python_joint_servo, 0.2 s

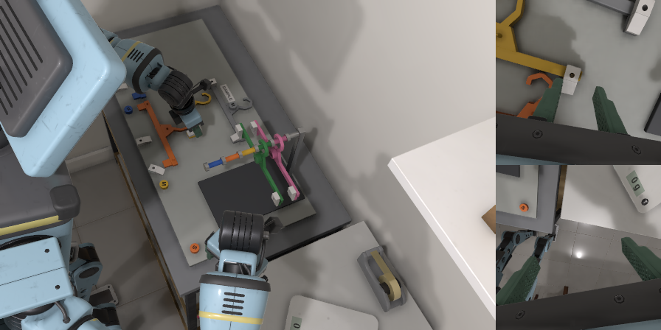R joints 91 64 -62 124 94 -106 34, 376 -301 1081, 0 1 -100, 43 -91 -1, 110. L joints 71 42 -76 100 53 -78 63, 497 216 846, 24 0 -97, 8 -100 2, 41. Torso joints 487. Base. Camera 188 -583 2072, 28 43 -86, 90 -42 8
right.servo_j([1.592, 1.115, -1.086, 2.157, 1.640, -1.849, 0.589])
right.gripper.move(0.110)
left.servo_j([1.245, 0.739, -1.329, 1.754, 0.921, -1.355, 1.094])
left.gripper.move(0.041)
torso.move(0.487)
base.move(0.000, 0.000, 0.000)

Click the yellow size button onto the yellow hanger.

right.servo_j([1.593, 1.115, -1.085, 2.157, 1.641, -1.849, 0.589])
left.servo_j([1.204, 0.690, -1.290, 1.860, 0.922, -1.494, 1.464])
